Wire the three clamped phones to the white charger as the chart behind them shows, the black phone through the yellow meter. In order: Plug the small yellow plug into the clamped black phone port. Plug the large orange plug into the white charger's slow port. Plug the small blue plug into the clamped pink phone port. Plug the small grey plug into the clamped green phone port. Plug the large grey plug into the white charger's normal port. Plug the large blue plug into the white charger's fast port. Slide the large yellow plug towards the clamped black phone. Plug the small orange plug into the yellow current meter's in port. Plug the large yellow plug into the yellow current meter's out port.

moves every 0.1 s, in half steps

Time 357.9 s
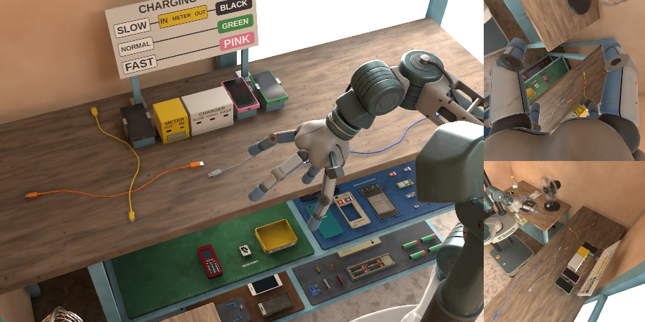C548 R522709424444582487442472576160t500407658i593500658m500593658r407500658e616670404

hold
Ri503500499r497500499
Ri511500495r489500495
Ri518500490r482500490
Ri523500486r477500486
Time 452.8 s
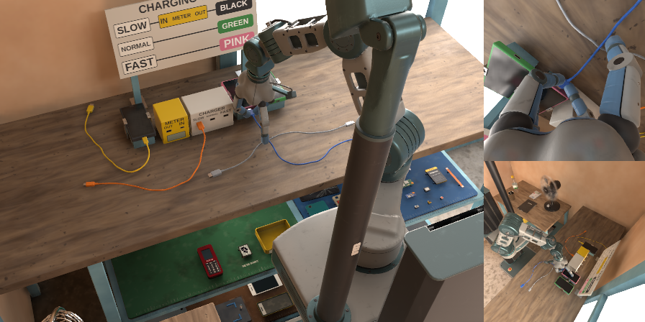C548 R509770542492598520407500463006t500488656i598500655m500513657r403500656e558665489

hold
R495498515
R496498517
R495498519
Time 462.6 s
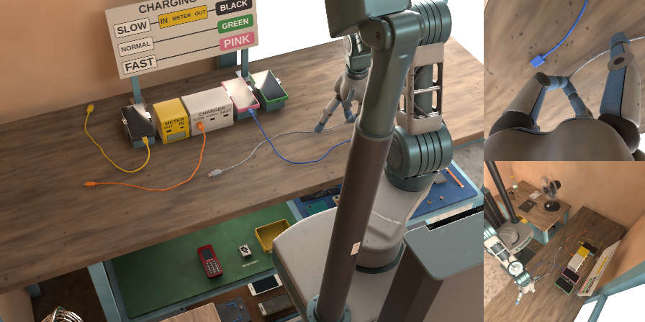C548 R579774541505600502459500591000t500495656i604500653m500508656r387500647e590661486

R531496470500528500500t500523483i498500501m500465471r501500501
R523498478500522500500t500524482i498500501m500464470
R513500489i498500501m500463469r502500501
R505500496t500525481i498500501m500462468
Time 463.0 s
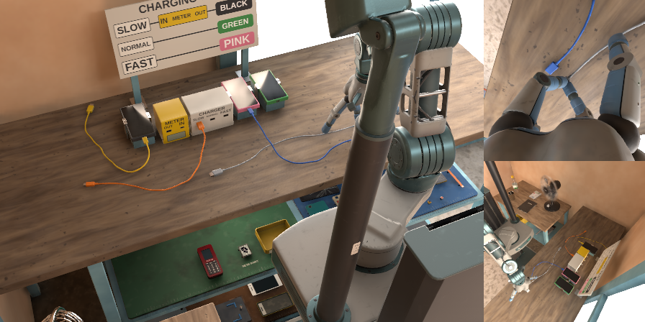C548 R585773536506600502474500596000t500495656i601500654m500508656r388500648e592660482

Ri498500501m500462467r502500501
Rt500526480i497500501m500461465r505500503
Rr507500504
Ri498500501r507500504
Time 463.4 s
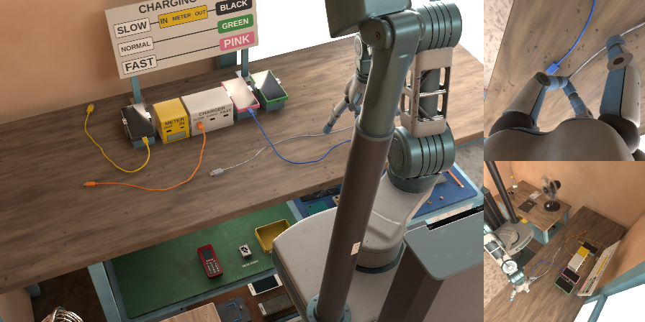C548 R585773536506600502474500596000t500495656i598500655m500508656r393500651e592660482

Rr506500503
Rr505500503
Rr505500502
R503500492500504500500
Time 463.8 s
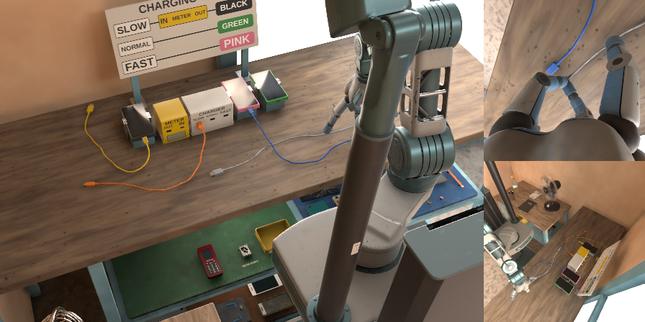C548 R585773536506600502474500596000t500495656i598500656m500508656r400500655e592660482

R510500481500506500500
R514502471499508503500r501500501
R516502466499510503500
R514506471500508500500
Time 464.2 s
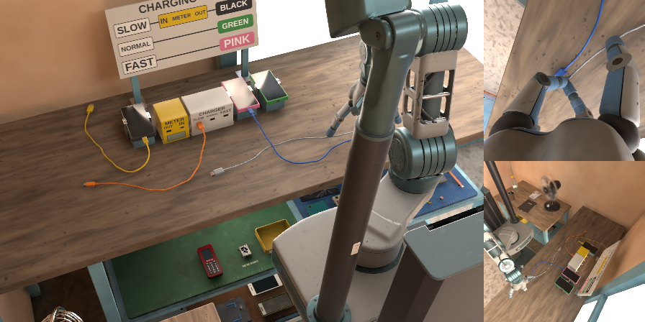C548 R587773531505600501479500598000t500495656i598500656m500508656r402500656e594659478

R506510483500504500500r501500500
R502512495
hold
Rt500523483i502500499m500464470r497500499
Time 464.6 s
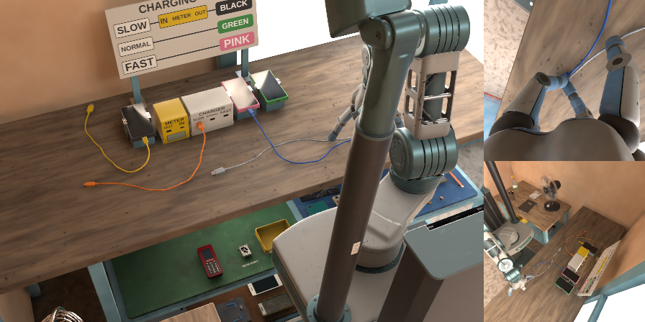C548 R588775528505600501481500598000t500495656i598500656m500508656r403500656e595659478

R497502499t500509492i512500493m500480485r487500493
Rt500493500i521500487m500502498r479500487
R496504501t500487502i519500488m500510502r481500487
R496506501i513500490m500511503r486500490
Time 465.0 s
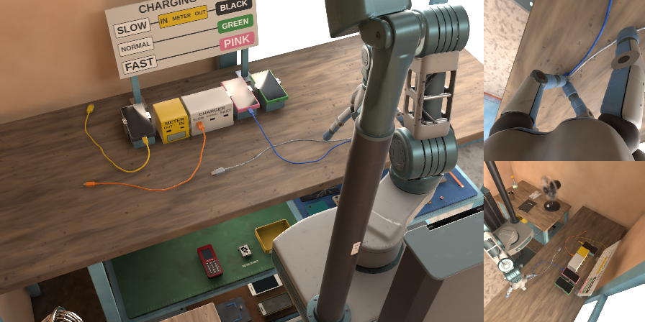C548 R588776528505600501481500598002t500489656i615500646m500509655r385500646e594659478

R498506501i509500492m500509503r490500492
R500506500r494500495
R500506500
hold
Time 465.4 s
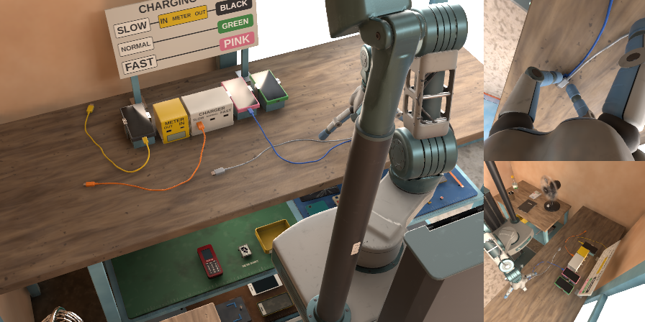C548 R588777529505600501481500598017t500482657i623500638m500518658r376500638e594659480

hold
hold
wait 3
R497502499
R495502498500498500500t500505500m500494500
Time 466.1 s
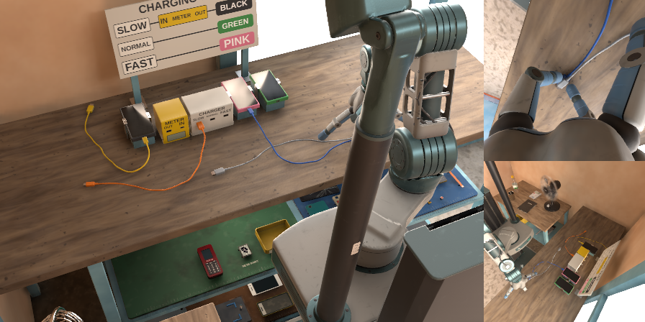C548 R587777528505600501481500598017t500482657i624500638m500518658r376500638e594659480

hold
Rt500505500m500494500
Rt500501500m500498499
Rt500503498i499500501m500494497r502500501
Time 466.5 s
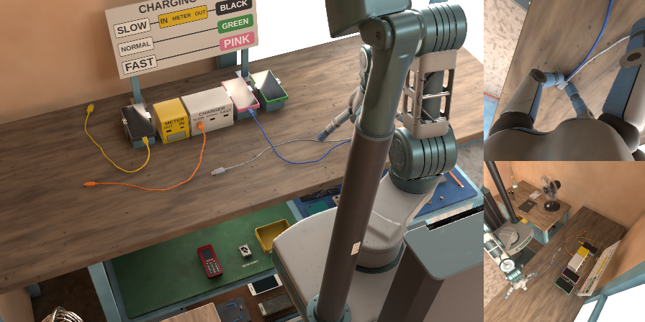C548 R587777528505600501480500598010t500485658i624500638m500514658r376500638e594659480

Ri498500502r504500503
Rt500505498i497500503m500493497r506500505
Ri496500504r505500505
Ri495500504r505500504
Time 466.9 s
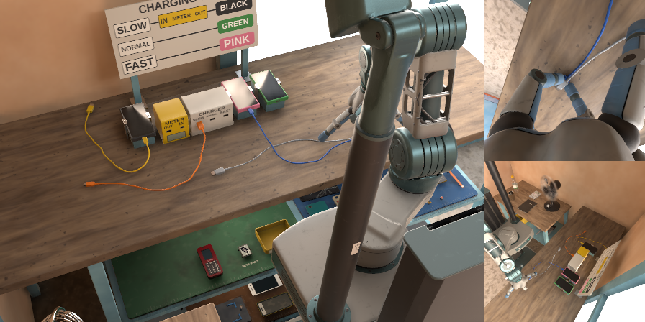C548 R587777528505600501480500598009t500486658i620500641m500514658r382500643e594659480

Ri493500505r507500505
Ri493500505r503500503
Rr504500503
R500492500r503500502
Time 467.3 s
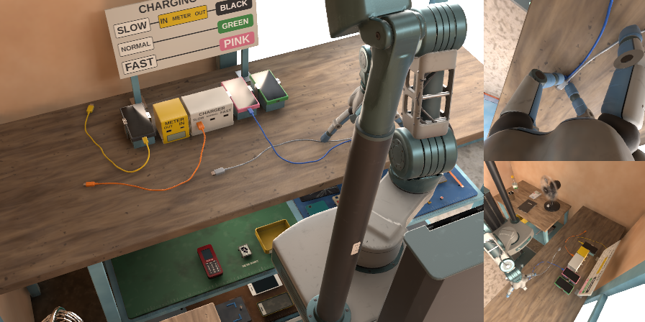C548 R587777528505600501480500598008t500486658i613500646m500514658r387500647e594659480

R501474502500498500500i497500502m500492496r501500500
R496466510500486500500i497500503r501500501
R490474523500468500500i497500502r502500501
R484486534500456500500
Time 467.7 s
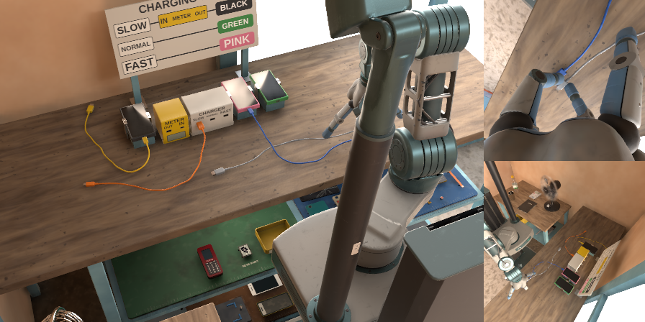C548 R586772531504600502465500594008t500486658i610500649m500514658r389500649e594658477

R483494539500450500500m500493497r501500500
R485496538500450500500i499500500r501500500
R485496538500450500500
R482496537502450499500
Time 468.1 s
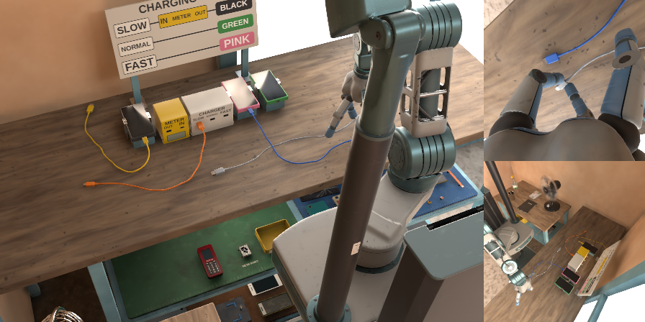C548 R583771538504600503438500578008t500486658i609500649m500514658r391500649e592660482

R482494535502450499500
R480492532502450499500
R476492527502450499500
R472488522503448501500
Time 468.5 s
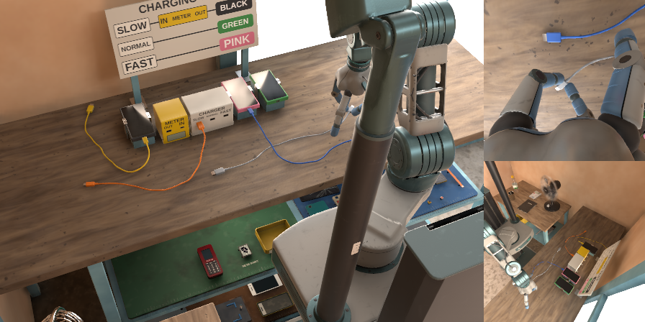C548 R577769546502600505411500547008t500486658i609500649m500514658r391500649e591661486

R469484519504448500500
R467484515504450500500
R465484514504450499500e496508501
R465484514502450499500e496506501
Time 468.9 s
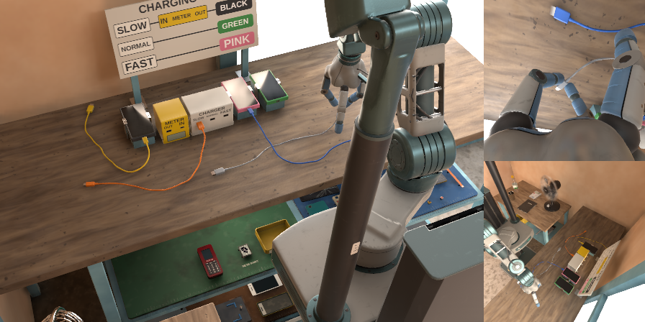C548 R570766549500600508401500511008t500486658i609500649m500514658r391500649e589662486

R467484513503450501500
R465484514503450501500
R465484514504450500500
R461484509505450502500
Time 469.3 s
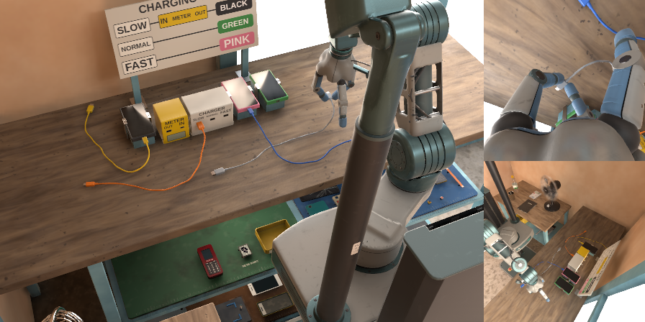C548 R563763552497599510403499475008t500486658i609500649m500514658r391500649e588662487

R454482503505450502500
R447482495508450503500
R440482489509450505500
R437482486509452507500
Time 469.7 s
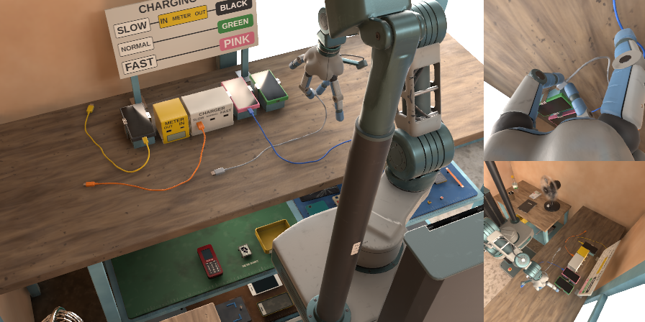C548 R551759551490599512419499442008t500486658i609500649m500514658r391500649e586662485

R434482485507452508500
R431482482507452508500
R422482482507454508500
R416484479507462508500
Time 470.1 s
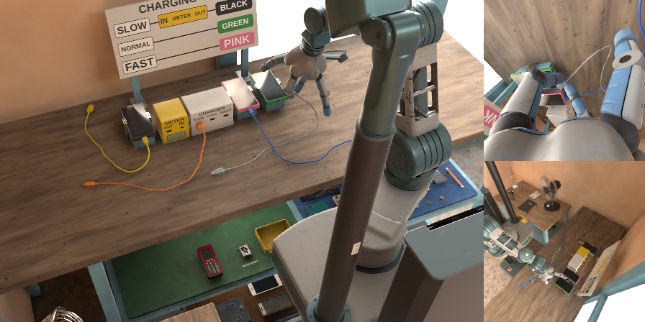C548 R536755547481597513443499418008t500486658i609500649m500514658r391500649e584661483

R414488478505472507500
R411490477505480507500
R411492477502486506500
R411492477502488506500
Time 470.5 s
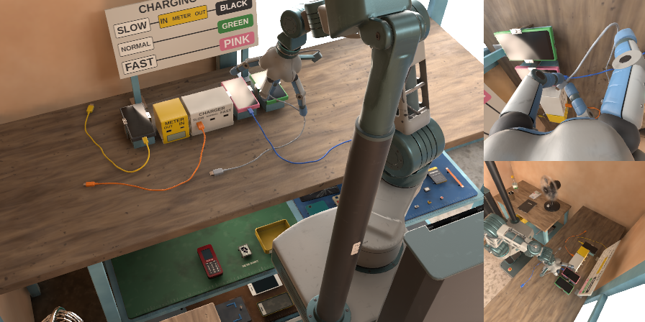C548 R518753542475596512455500411008t500486658i609500649m500514658r391500649e577661484

R412494479502488506500
R415498486502490506500
R422506499501494504500
R436512508501496502500
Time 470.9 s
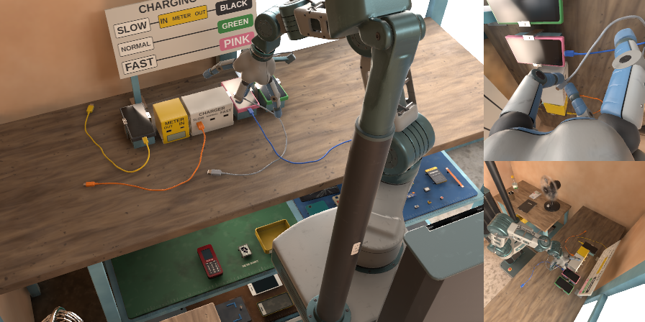C548 R500753540472595512460500408008t500486658i609500649m500514658r391500649e568662486

R453514512
R472510511
R488504507
hold
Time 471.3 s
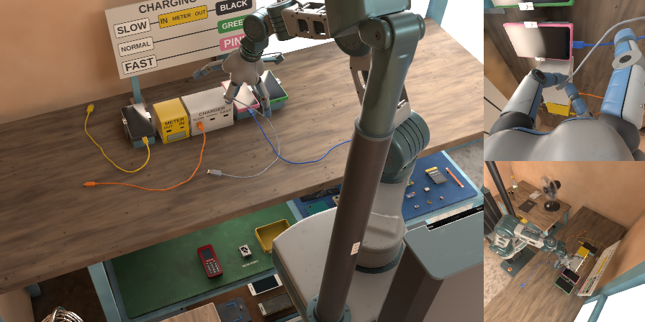C548 R495755542471595512461500408008t500486658i609500649m500514658r391500649e563665490

hold
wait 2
R501506497
R503512497502500499500
R503512497i502500500r498500500
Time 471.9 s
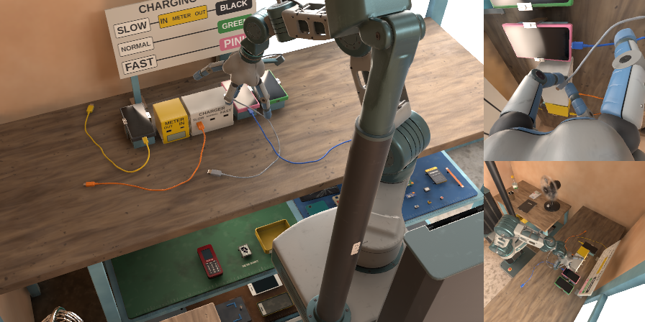C548 R495756542471595512461500408008t500486658i609500649m500514658r391500649e563665489

R502508499t500503499i502500499m500494497r498500499
R500506500i502500499r498500499
R500506500r497500498e501508504
R500506500r495500496
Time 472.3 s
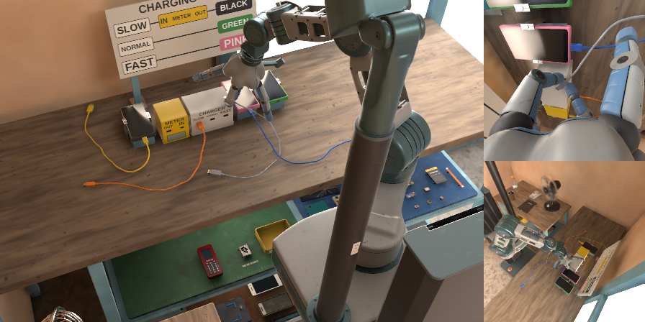C548 R495758542472595513461500408009t500486658i611500648m500514658r388500648e563665490

R502506499t500504498i501500499r495500496
R500506500
R500506500i501500499
R502506499
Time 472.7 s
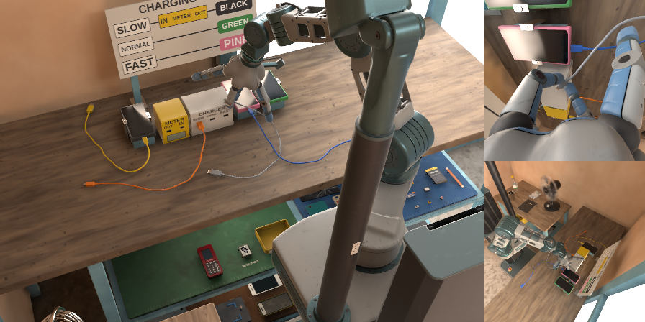C548 R496759542471595513461501408008t500486658i612500647m500513658r383500645e563666490

hold
hold
hold
hold
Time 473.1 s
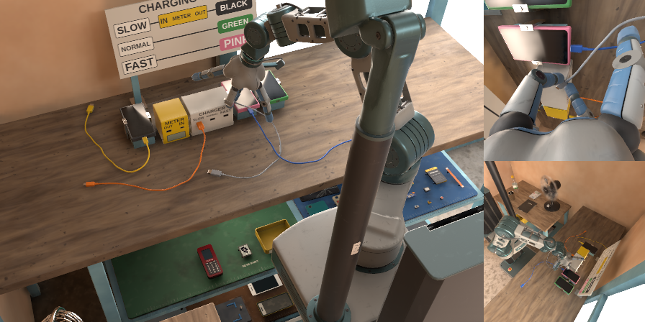C548 R496759542471595513461501408008t500486658i612500647m500513658r383500644e563666490

R513498490497508499500m500494497
R528492483497518499500t500504498i499500501m500493497
R542490477497532497500i498500502r501500500
R555494476497542497500
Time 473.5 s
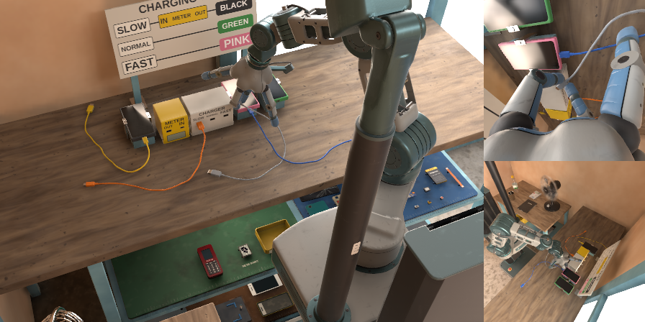C548 R502757538475595515446499416008t500486658i611500648m500514658r384500645e566663486

R566504487496548495500i498500501r502500501
R574510503496548495500r506500504
R578512512494546496500
R578512517495546498500
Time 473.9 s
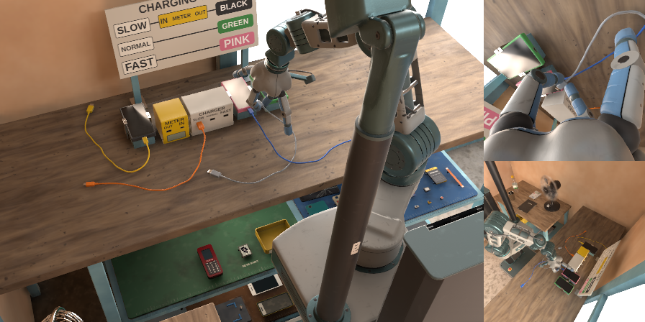C548 R518759539483597520421498439008t500486658i610500649m500514658r389500648e573661482

R578512518497546497500
R575516520496544495500
R554530522496532495500
R531542524497520497500
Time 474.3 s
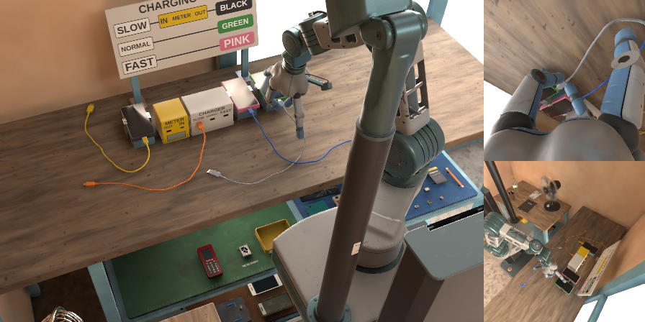C548 R531764543490597521407499462008t500486658i610500649m500514658r390500649e576661482

R509540522
R498526516
R495512509502500499500
hold
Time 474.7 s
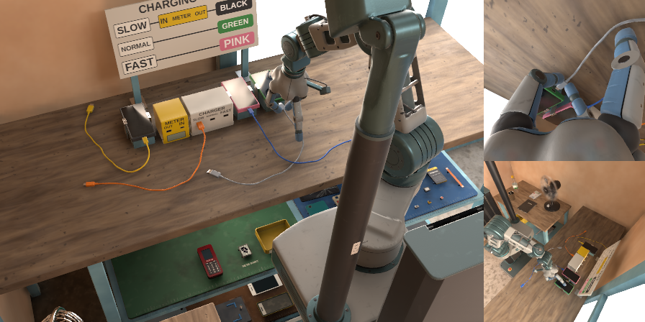C548 R531769546491597521407499464008t500486658i610500649m500514658r390500649e573663487

R500500500
hold
hold
hold
R500500504
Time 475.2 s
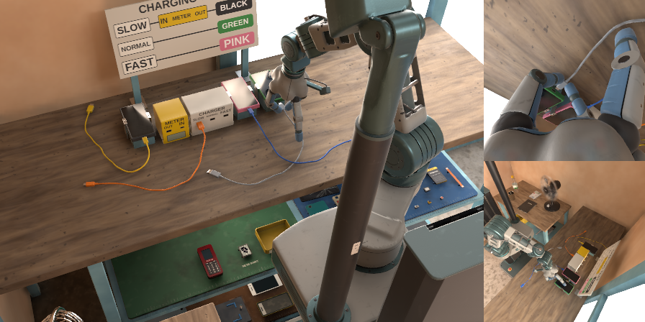C548 R531769546491597521407500464008t500486658i610500649m500514658r390500649e573663487

R499500509
R497500510
R497500508
R496502506
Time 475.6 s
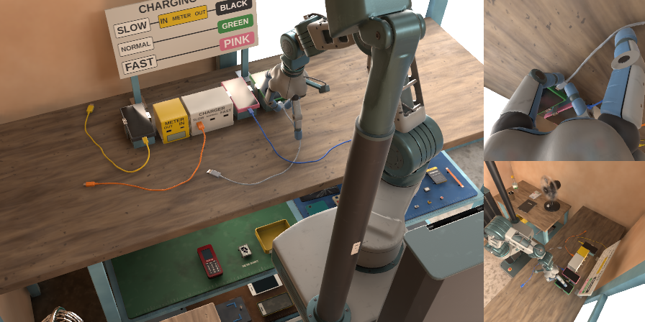C548 R531769548492597521407500464008t500486658i610500649m500514658r390500649e572663488

hold
R497502503
R497502503
hold
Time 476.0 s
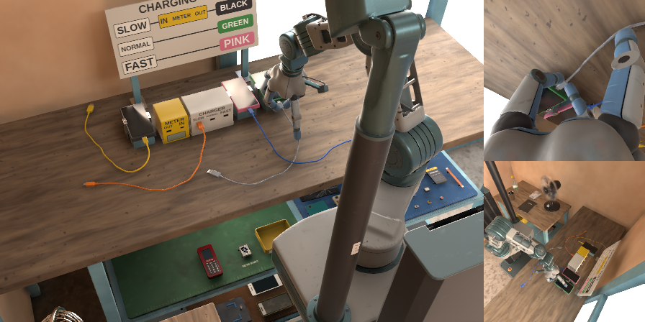C548 R530770549492597521407500464008t500486658i610500649m500514658r390500649e571664489

R499502503
R499502503
hold
hold
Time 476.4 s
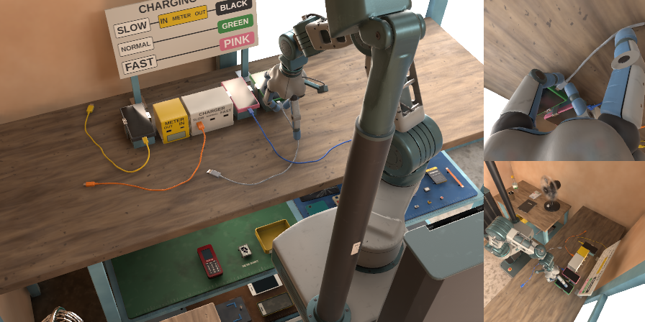C548 R530770549492597521407500464008t500486658i610500649m500514658r390500649e571664489

hold
hold
R499496503
R499494503
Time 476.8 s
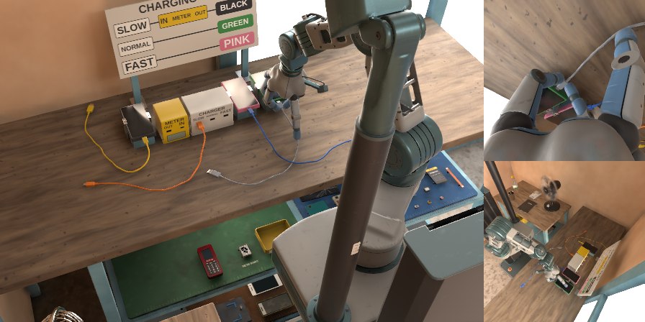C548 R530770549492597521407500464008t500486658i610500649m500514658r390500649e571664489

hold
hold
hold
R499498503t500510495m500484492
R500498504t500518489i499500501m500473482r501500501
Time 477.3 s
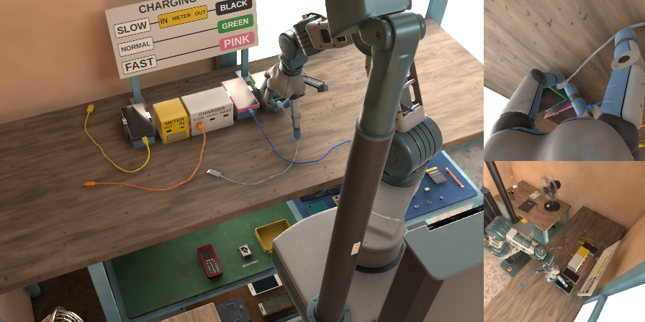C548 R530769549492597521407500464008t500486658i610500649m500513658r390500649e571664489

Rt500525483i496500503m500463472r505500503
R500500504i494500504r507500504
Ri493500504r507500504
Rt500523485i494500503r507500504
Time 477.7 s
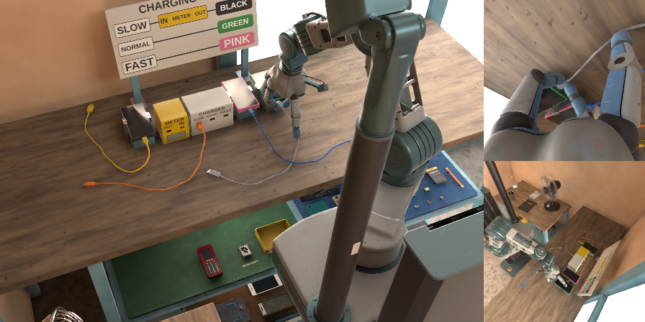C548 R530769549492597521407500464005t500488656i605500652m500513658r396500652e571664489

Ri495500502r506500503
Ri495500502
hold
hold
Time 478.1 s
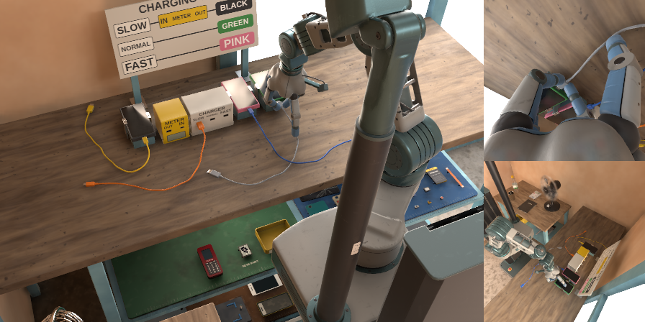C548 R530769549492597521407500464005t500488656i599500655m500513658r401500655e571664489

R498498505i498500501r502500501
R498498507
R498498507
R497498510
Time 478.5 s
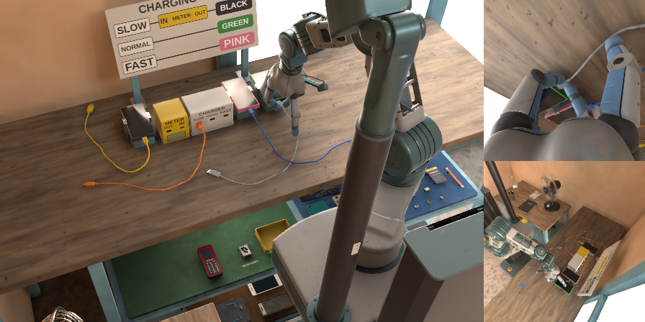C548 R530769549492598520407500464005t500488656i597500656m500513658r403500656e571664489

hold
R496498510
hold
hold
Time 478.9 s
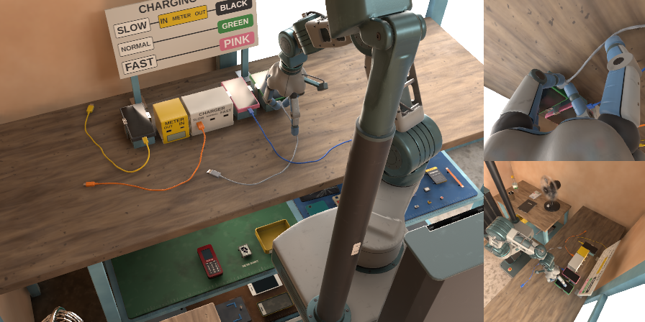C548 R530769550492598520407500464005t500488656i597500656m500513658r403500656e571664490

R497500510
hold
hold
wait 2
R496498512
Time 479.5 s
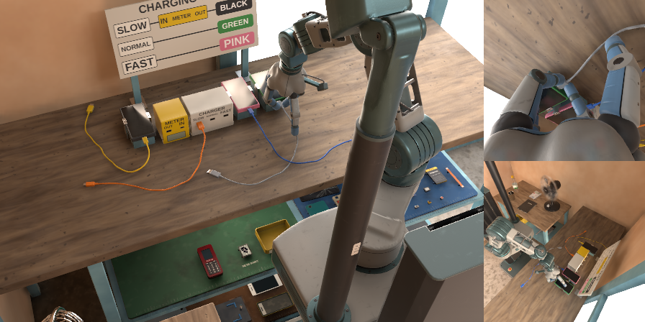C548 R530769550492598520407500464005t500488656i597500656m500513658r403500656e571664490

R495498515
R494498517
R495498519
R494498522
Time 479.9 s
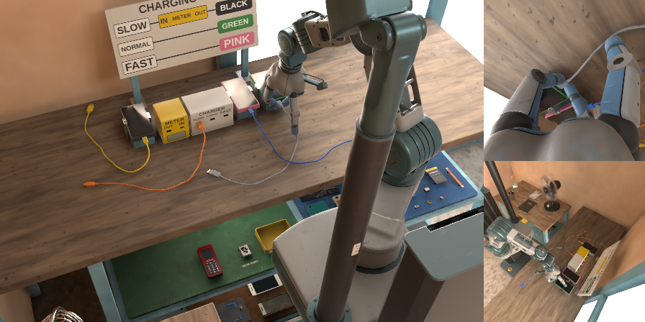C548 R530769551492598520407500464005t500488656i597500656m500513658r403500656e570665490

R495500519
R495498519503502503500
hold
R493498520
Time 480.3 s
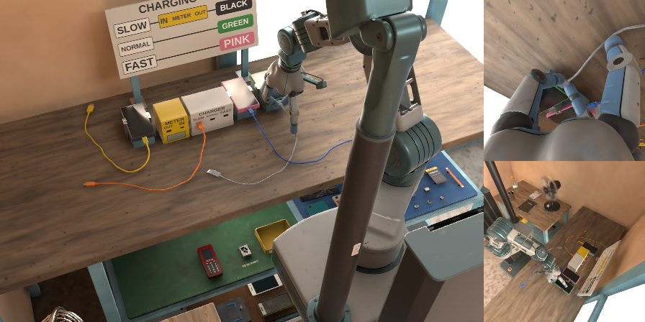C548 R529769552491598520407499464005t500488656i597500656m500513658r403500656e570665491

hold
hold
hold
R500500504
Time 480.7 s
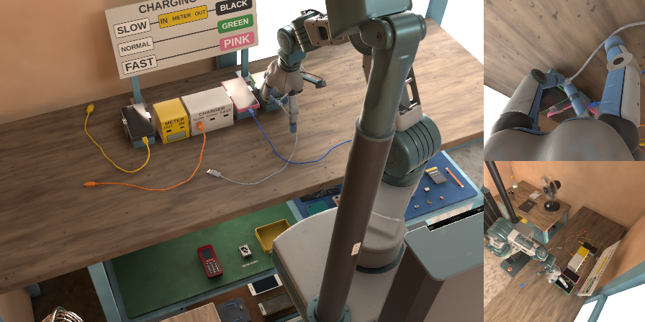C548 R529769552491598520407499464005t500488656i597500656m500513658r403500656e570665491

R501500497
Rt500516490i507500497m500472480r493500497
R499500498t500504497i518500490m500489493r485500492
Rt500495501i521500487m500503499r477500485
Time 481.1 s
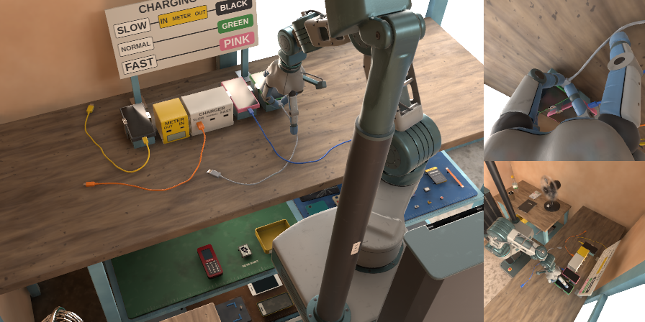C548 R529769552491597521406499465007t500487656i608500651m500513658r393500651e570665490

Rt500494502i517500488m500505500r481500486
R499500498t500495502i513500490r487500490
Rt500497501m500503500r493500494
Rt500499500m500501500
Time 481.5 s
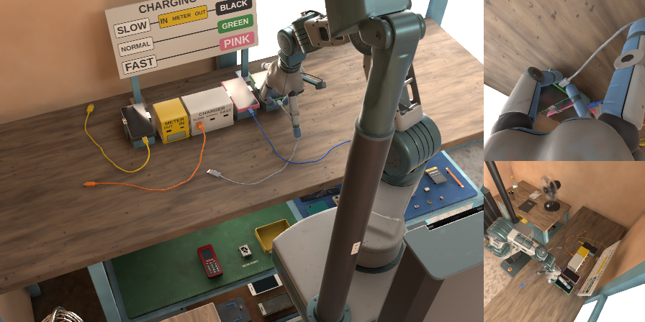C548 R529769552491597521406499465017t500482658i623500639m500518657r377500639e570665490

R501490497t500501500
R503472492497500499500
R506452476497498499500t500496500m500505500
R506438457499496498500
